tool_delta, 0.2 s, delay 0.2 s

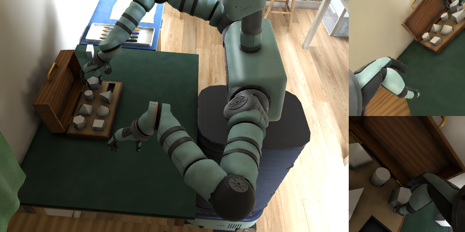R -305 869 915, 0 100 1, -100 0 5, 54, tips 13 6 105, 18 72 105, 3 73 105. L -110 766 516, 0 100 0, 100 0 -6, 55, tips 12 -6 105, 18 -73 106, 3 -73 105. Base. Camera 1728, 4 76 65, 100 -5 0

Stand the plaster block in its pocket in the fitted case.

R485487469499499499501t500500500m500500500 L500500500500500500501t500500500i500500500m500500500
